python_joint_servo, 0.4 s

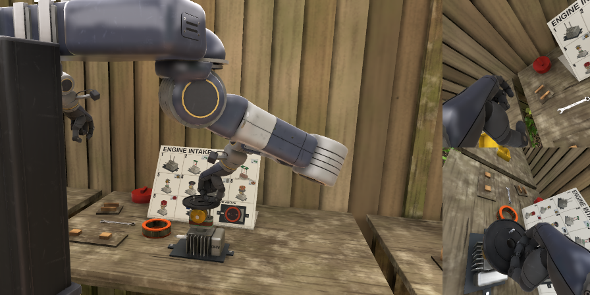R joints 43 65 -94 91 82 -54 -30, 467 -60 164, 0 -1 -100, 29 96 -1, 0, tips 18 35 107, 19 55 108, 7 45 63, -10 42 56, -22 42 51. L joints 90 69 -72 111 56 -82 31, 432 427 312, 0 0 -100, -94 -34 0, 33, tips 15 -14 109, 15 -80 110, 6 -43 74, -10 -41 66, -22 -40 59. Torso joints 746. Base. Camera -460 -522 533, 89 41 -18, 43 -90 3
right.servo_j([0.757, 1.137, -1.641, 1.590, 1.440, -0.940, -0.529])
right.gripper.move(0.000)
right.move_thumb(0.018, 0.035, 0.107)
right.move_index(0.019, 0.055, 0.108)
right.move_middle(0.007, 0.045, 0.063)
right.move_ring(-0.010, 0.042, 0.056)
right.move_little(-0.022, 0.042, 0.051)
left.servo_j([1.578, 1.209, -1.248, 1.944, 0.974, -1.439, 0.543])
left.gripper.move(0.033)
left.move_thumb(0.015, -0.014, 0.109)
left.move_index(0.015, -0.080, 0.110)
left.move_middle(0.006, -0.043, 0.074)
left.move_ring(-0.010, -0.041, 0.066)
left.move_little(-0.022, -0.040, 0.059)
torso.move(0.746)
base.move(0.000, 0.000, 0.000)

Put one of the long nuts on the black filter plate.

right.servo_j([0.807, 0.901, -1.614, 1.839, 0.624, -1.123, 0.482])
right.move_thumb(0.019, 0.047, 0.100)
right.move_index(0.022, 0.042, 0.100)
right.move_ring(-0.011, 0.043, 0.056)
right.move_little(-0.021, 0.041, 0.052)
left.servo_j([1.579, 1.209, -1.248, 1.945, 0.974, -1.440, 0.544])
left.move_ring(-0.010, -0.041, 0.067)
left.move_little(-0.021, -0.040, 0.059)
